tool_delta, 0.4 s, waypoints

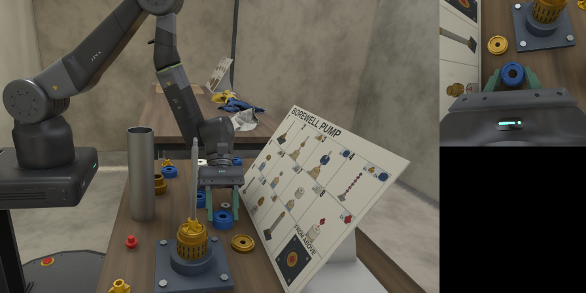R 29 385 585, 9 77 -63, -99 0 -15, 51. Base. Camera 1129, 2 33 94, 100 -6 0

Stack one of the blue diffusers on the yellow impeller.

R548502447500500500490
